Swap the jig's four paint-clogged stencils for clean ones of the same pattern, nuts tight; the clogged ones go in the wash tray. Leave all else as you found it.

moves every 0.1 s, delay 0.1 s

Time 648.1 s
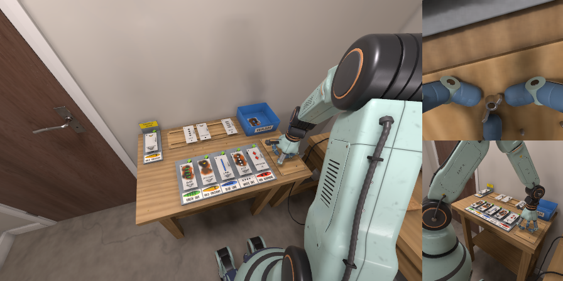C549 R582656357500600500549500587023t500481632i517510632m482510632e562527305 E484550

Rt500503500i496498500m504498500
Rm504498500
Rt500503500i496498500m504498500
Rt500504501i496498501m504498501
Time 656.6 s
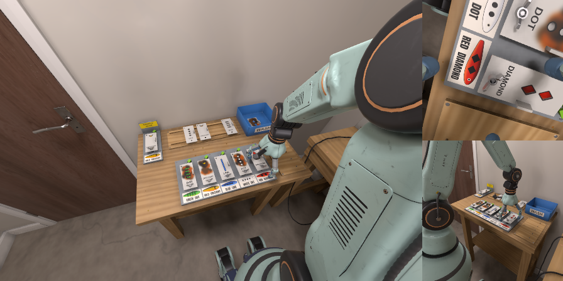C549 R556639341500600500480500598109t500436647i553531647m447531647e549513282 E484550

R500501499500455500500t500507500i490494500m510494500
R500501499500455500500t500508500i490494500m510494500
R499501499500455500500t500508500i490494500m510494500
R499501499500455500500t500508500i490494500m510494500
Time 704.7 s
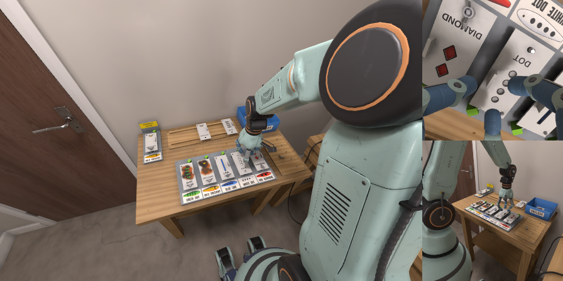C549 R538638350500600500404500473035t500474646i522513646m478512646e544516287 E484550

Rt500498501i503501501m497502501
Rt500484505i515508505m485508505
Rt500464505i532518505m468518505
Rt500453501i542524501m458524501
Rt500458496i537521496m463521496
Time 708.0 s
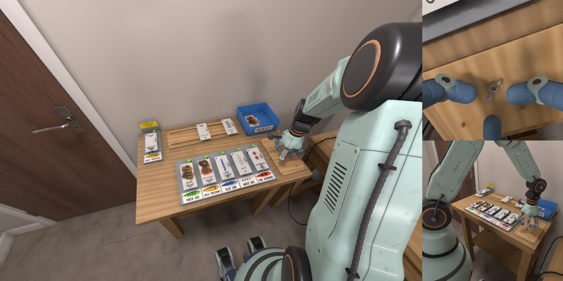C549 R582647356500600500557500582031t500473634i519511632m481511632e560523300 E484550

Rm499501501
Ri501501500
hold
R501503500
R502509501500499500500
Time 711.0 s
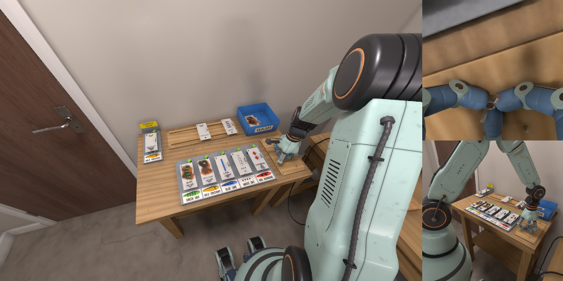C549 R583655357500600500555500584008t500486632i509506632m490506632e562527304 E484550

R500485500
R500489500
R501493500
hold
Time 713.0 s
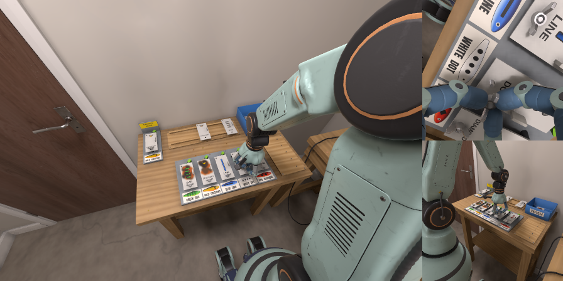C549 R537644336500600500467500595008t500486633i510505632m490506632e544513282 E484550

R500508500
hold
hold
hold
R500501500499499500500
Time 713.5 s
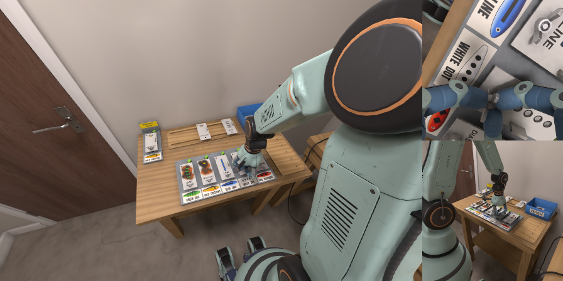C549 R536646336499600500467500594008t500486633i510505632m490506632e544515285 E484550

R500502499
R500503499500500500500
R500504500500501500500
R500504500500508500500
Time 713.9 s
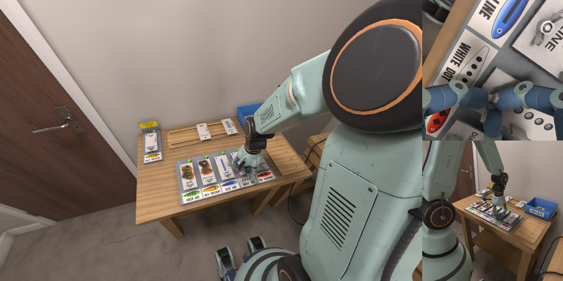C549 R536647336499600499466501594008t500486633i510505632m490506632e543515285 E484550

R500503500500515500500
R501502500500518500500
R501502500500518500500
R500502500500518500500
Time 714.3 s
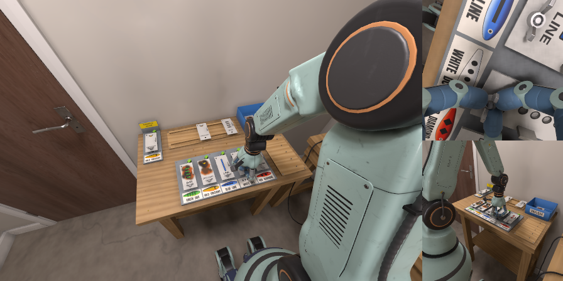C549 R537649336499600499484501599008t500486633i510505632m490506632e543516286 E484550

R500501500500519500500
R500500500500519500500
R500500500501518500500
R500500500501518500500i500499499m501496499
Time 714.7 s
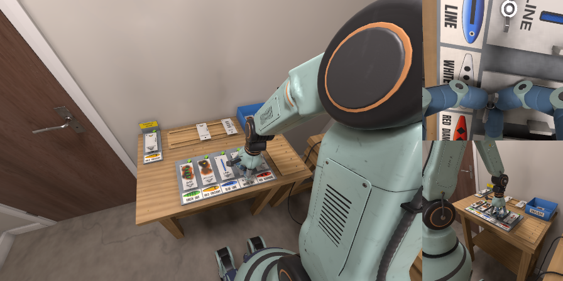C549 R537649336499600499512501599008t500486633i510505632m491507632e543516287 E484550

R500500500500517500500
R500500500500511500500
hold
hold
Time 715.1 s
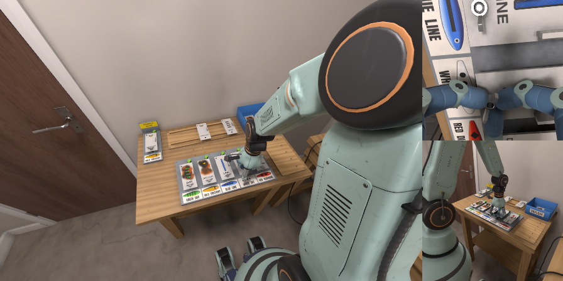C549 R537649336499600500534501594008t500486633i510505632m491507633e543516287 E484550

Rt500502499m501497499
R500498500t500501500i500499500m500499500
R500492500t500499500i501501500m499501500
R500485500t500497500i503502500m497502500
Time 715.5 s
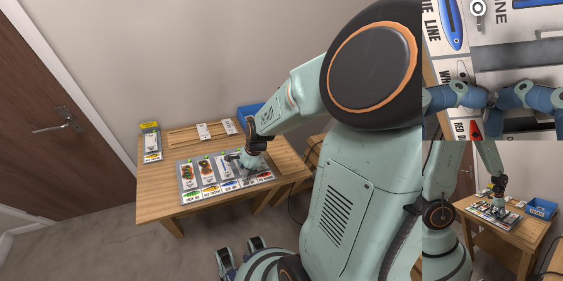C549 R537649336499600500535501594009t500486633i510505632m490507633e544515286 E484550

R500480499500500499500t500494500i505503500m495502500
R500479499t500489500i511507500m488506499
R500484500i510506500m489505500
R500489501
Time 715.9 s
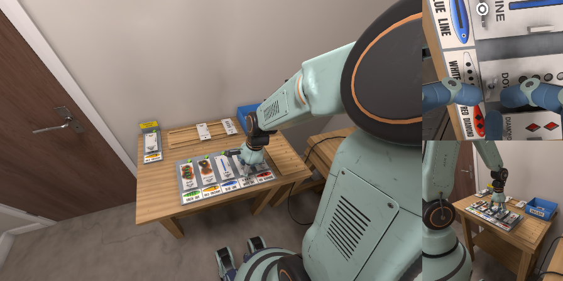C549 R537640336500600500535500594024t500478633i517509632m483511632e544513280 E484550

R500494501m496501500
R500498500m499500500
hold
hold
hold
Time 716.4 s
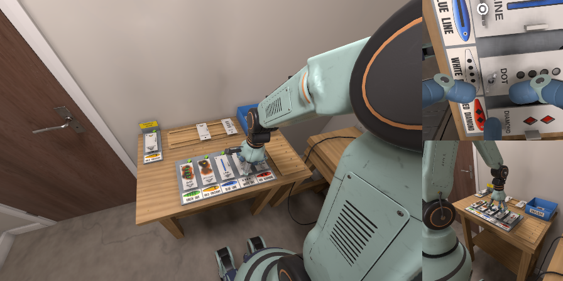C549 R537638336500600500535500594035t500474633i522513632m478513633e545512278 E484550

Rt500493506i506504506m494503506
Rt500477513i521512514m479512514
Rt500457515i533520515m467519515
Rt500453508i539522509m461522509
Ri528516502
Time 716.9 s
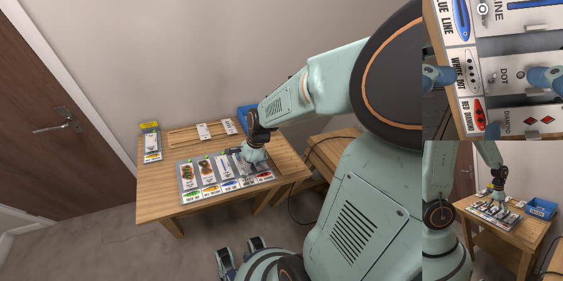C549 R537638336500600500535500594091t500444648i546526647m454526648e545512278 E484550

Rt500482498i519511498m481511498
hold
hold
R500500500500495500500t500505500i495497500m504498500
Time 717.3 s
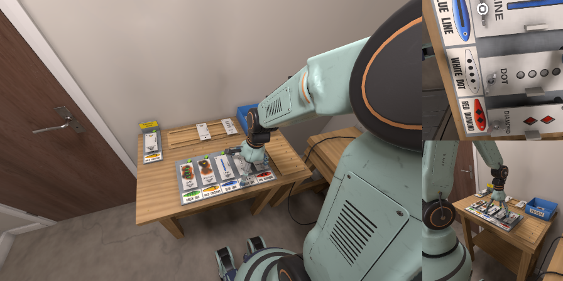C549 R537638336500600500535500594142t500418647i570540647m430540647e545512278 E484550

R500500499500488500500t500513500i490494500m510495500
R500501499500477500500i490494500m510495500
R500501499500466500500t500510499i491495499m508495499
R500501499500458500500t500506499i491495499m508495499
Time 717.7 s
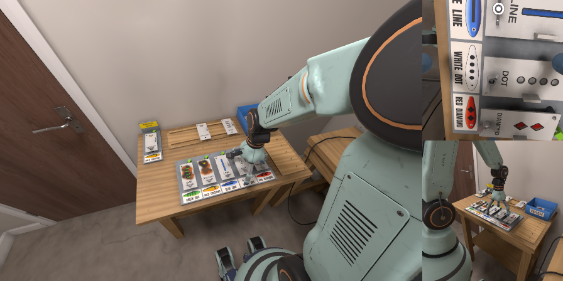C549 R537638335500600500510500600124t500430647i560535647m439535647e545512278 E484550

R499501499500455500500t500505500i490495500m509495500
R499501499500454500500t500505500i490494500m510494500
R500501498500453500500t500507500i489494500m510494500
R500501498500453500500t500508500i490494500m510494500
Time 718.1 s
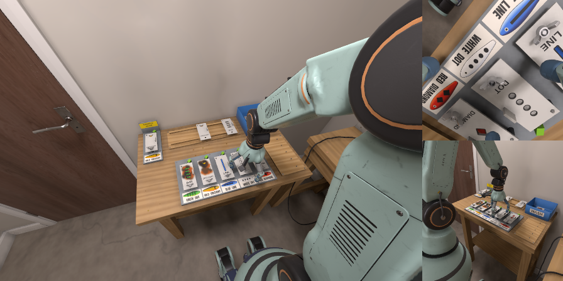C549 R537639335500600500445500584103t500437647i549529647m449529647e545512278 E484550

R500501499500452499500t500508500i490494500m510494500
R500501499500453499500t500508500i490494500m510494500
R499501499500453500500t500508500i490494500m510494500
R500501499500453500500t500509500i490494500m510494500
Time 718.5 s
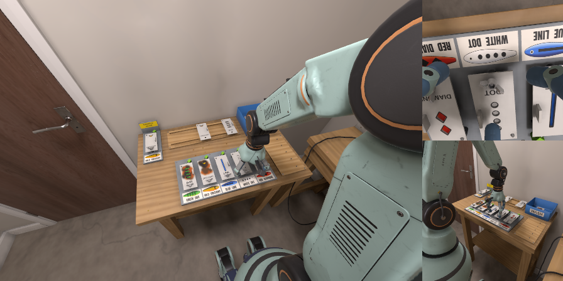C549 R537639334501600500404501527078t500447647i538522647m461522647e545512278 E484550

R500501499500453500500t500510500i490494500m511494500
R500501499500453500500t500512500i490494500m511494500
R500501499500453500500t500512500i490494500m511494500
R500501499500453500500t500512500i496498500m505497500
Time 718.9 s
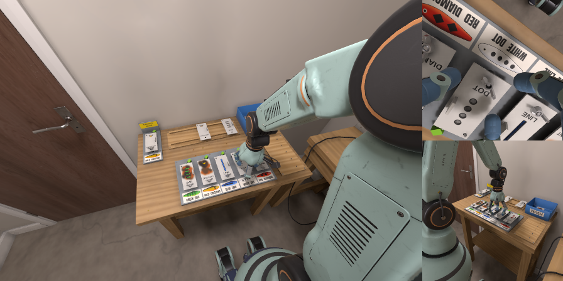C549 R537640334500600500409500458052t500459647i526515647m473516647e544512278 E484550

R500500499500454500500t500512500i495497500m505497500
R500500499500457500500t500512500m504498500
R500501499500461500500t500502499i495497498m505497498
R500501500500472500500t500503498i493496497m508495497
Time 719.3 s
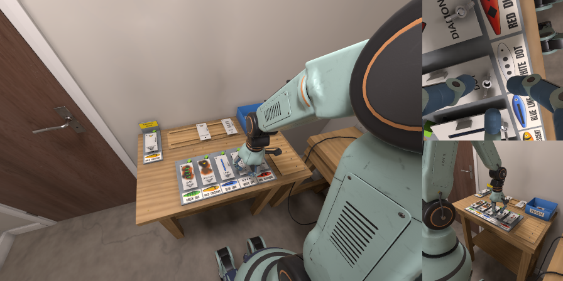C549 R537640334500600500454500411034t500474647i521512647m479512647e544512277 E484550

R500500500500483500500t500502499i498499499m502499499
R500500500500492500500t500507499i496498499m504498499
R500500499500497500500t500505500
hold
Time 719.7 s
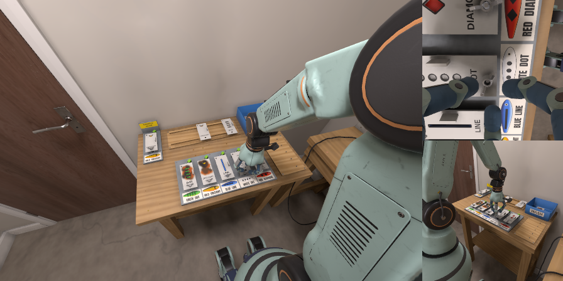C549 R537640333500600500475500403024t500477645i516509645m484509645e544512277 E484550

Rt500498501i502501501m498501501
R500501500t500498501i505503502m495503502
R500507500t500499501
R500512501
R500511501
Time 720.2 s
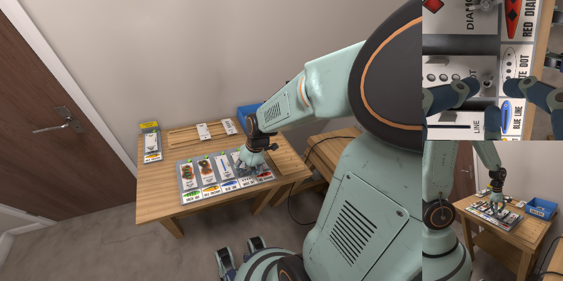C549 R537641333500600500476500403028t500477646i518511646m482511646e544512278 E484550

R500507499
R504503496
R508501493
R508500490
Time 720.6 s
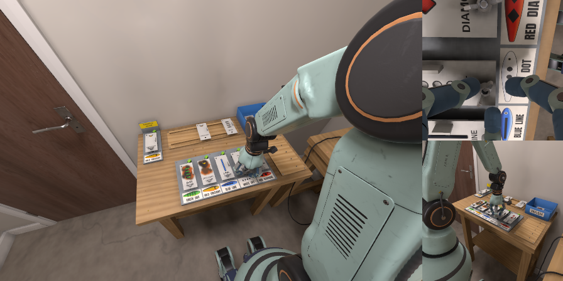C549 R537645333500600500476500403029t500477646i520511646m480512647e544513281 E484550

R504500488
R498500487
R494500487
R490500491
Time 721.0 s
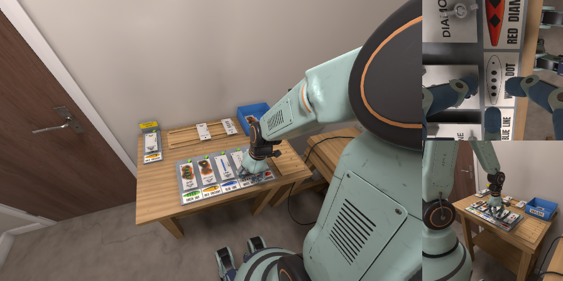C549 R539645328500600501476501403031t500474647i520511646m480512647e545512277 E484550

R487500495t500505499
R485500501
R486501507t500505498
R490501511t500502499
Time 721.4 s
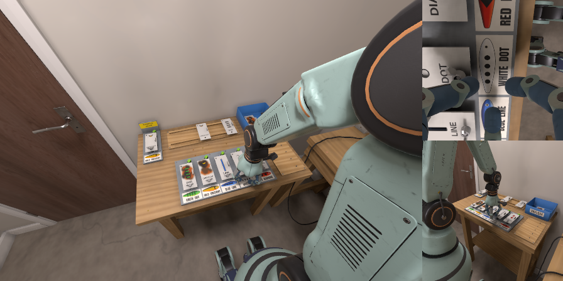C549 R534645326500600501475501403029t500478647i520511646m480512647e544511277 E484550

R495500514t500499500
R501500514t500497501
R506501513t500495502
R511501509t500494502
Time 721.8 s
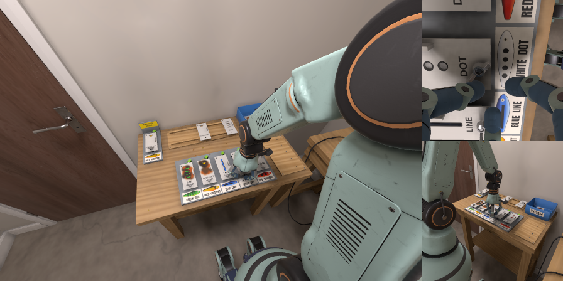C549 R532645331500600500476500403026t500483644i520511646m480512647e543513280 E484550

R513500505t500493503
R514500499t500493502
R513500494t500494502
R510501489
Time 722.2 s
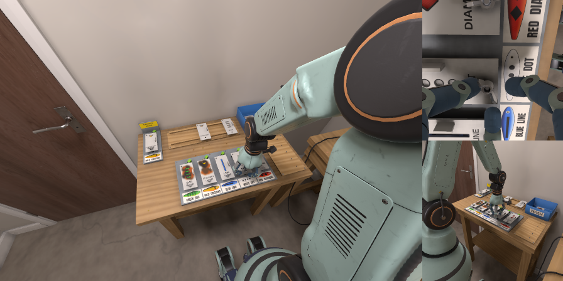C549 R537645333500600500476500403030t500477647i520511646m480512647e544513281 E484550

R505501486
R499500486t500502499
R494500488t500504499
R490500491t500506498
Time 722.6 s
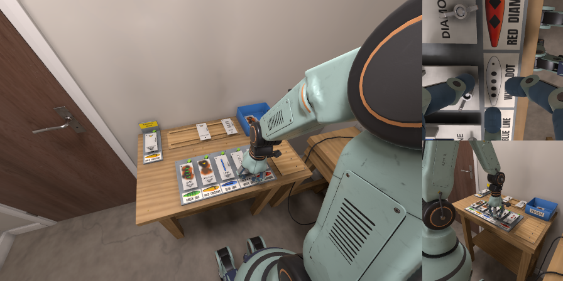C549 R539645328500600501476501403033t500471648i520511646m480512647e545512278 E484550

R487500495t500507498
R486500501t500507498
R485500506t500506498
R488501510
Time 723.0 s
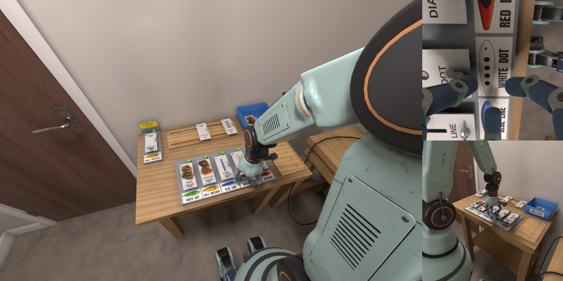C549 R534645326500600501475501403030t500476647i520511646m480512647e544512277 E484550

R494501513t500501500
R500500515t500498501
R505500514t500496502
R510501510t500494503
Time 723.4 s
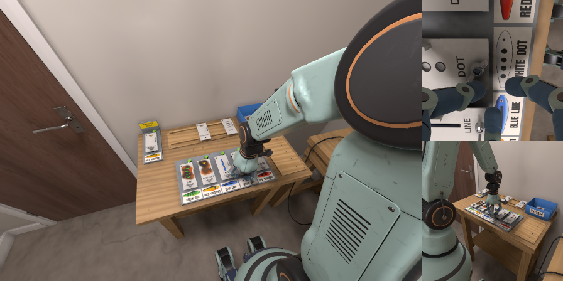C549 R532645331500600500476500403025t500484644i520511646m480512647e543513280 E484550

R513501506t500492503
R514500500t500492503
R513500495t500493502
R510500490t500496501
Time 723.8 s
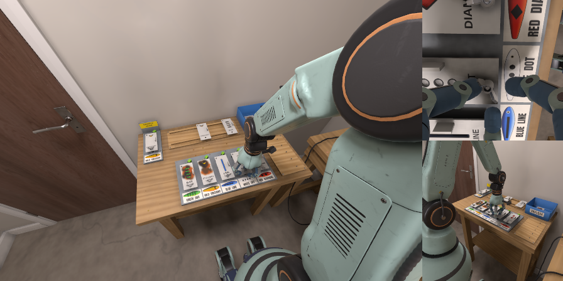C549 R536645333500600500476500403029t500478647i520511646m480512647e544513281 E484550

R506500487
R501500486t500501500
R496501487t500503499
R491501490t500505499
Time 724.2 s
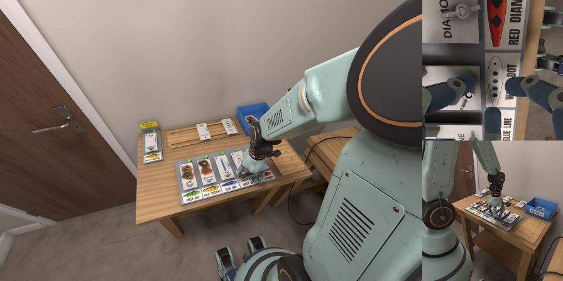C549 R539645329500600501476501403033t500471648i520511646m480512647e545512278 E484550

R487500494t500507498
R486500499t500507498
R484500505t500506498
R488501510t500505498
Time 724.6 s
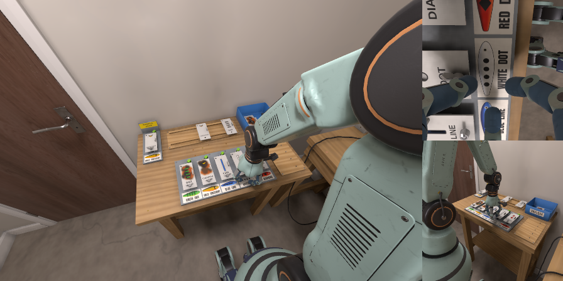C549 R535645326500600501475501403031t500475647i520511646m480512647e543512277 E484550

R493501513
R499500515
R504500514t500496501
R509500511t500494502
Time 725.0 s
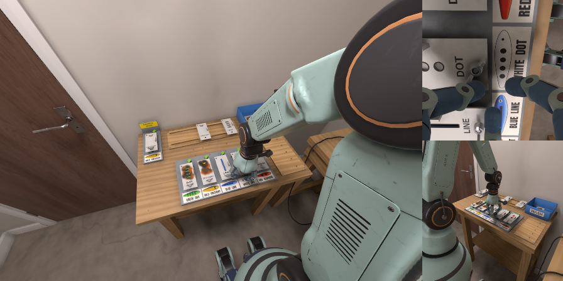C549 R532645330500600500476500403025t500483644i520511646m480512647e543513280 E484550

R512501507t500493503
R514501502t500492503
R514501496t500492503
R511500491
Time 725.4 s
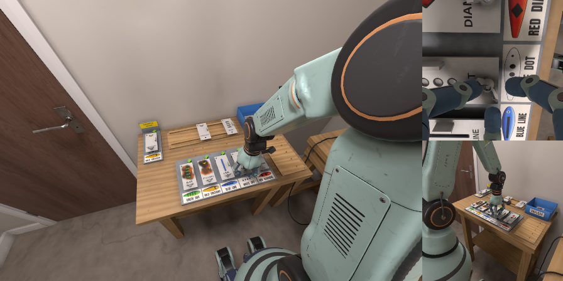C549 R536645333500600500476500403029t500478646i520511646m480512647e544513282 E484550

R507500488
R501500486t500501500
R497500486t500503499
R492500489t500505499
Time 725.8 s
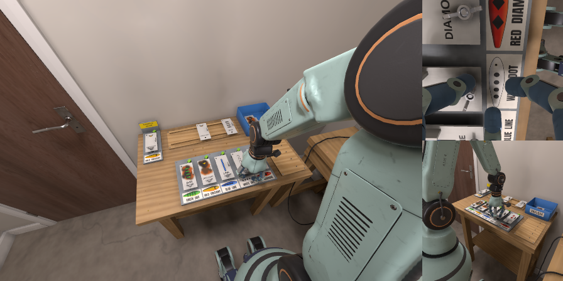C549 R539645329500600501476501403033t500471648i520511646m480512647e545512279 E484550

R488500493t500506498
R486500498t500507498
R484501504t500507498
R487501510
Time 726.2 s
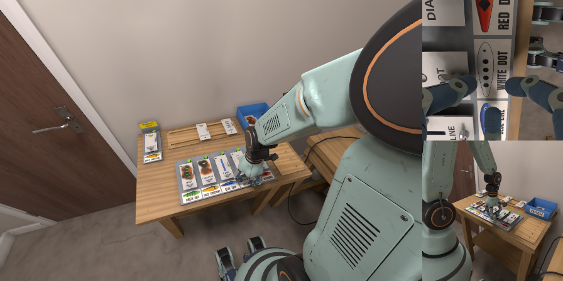C549 R535645326500600501475501403031t500474647i520511646m480512647e543512277 E484550

R492500513
R498500515
R503501514t500497501
R508501511t500495502
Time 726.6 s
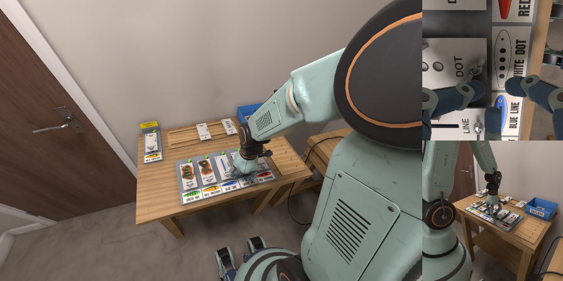C549 R532645330500600500475500403026t500483645i520511646m480512647e543513280 E484550

R512500507t500493502
R514500503t500492502
R513501500t500492502
R506501502
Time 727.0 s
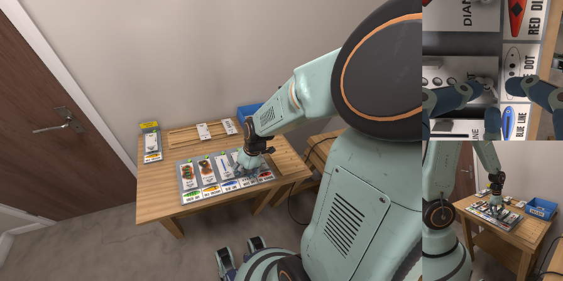C549 R536645333500600500476500403028t500479646i520511646m480512647e544513282 E484550

R499501507
R497501506t500501500
Rt500502500
R500500500
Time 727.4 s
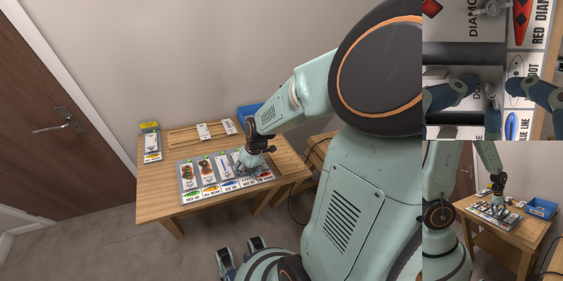C549 R537646335500600500476500403031t500474647i520511646m480512647e544514283 E484550

Rt500502500
R500500500500502500500t500506499i496498500m504497500
R500500501500511500500t500506500
R500500501500519500500t500506500i496498500m504497500
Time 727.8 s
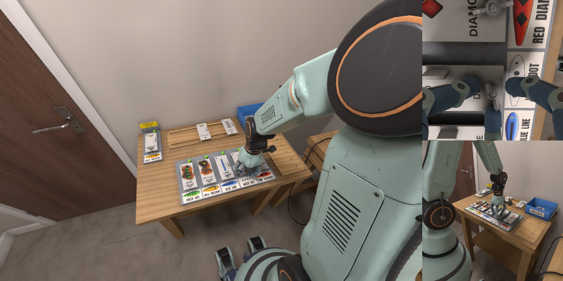C549 R537646335500600500475500403029t500478647i519511646m481511647e544514283 E484550

R500500500500516500500t500505500i496498500m505497500
R500500500500508500500t500505500i496498500m505497500
R500500500500504500500t500501500i496497500m505497500
R500500499500504500500i496497500m505497500
